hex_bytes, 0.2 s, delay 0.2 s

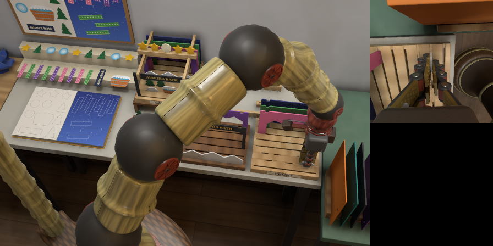R 297 1127 670, 0 100 1, -18 1 -98, 2. Base. Camera 1172, -5 81 59, 100 6 0

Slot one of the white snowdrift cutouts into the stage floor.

7FC801805800800800E6C800800800
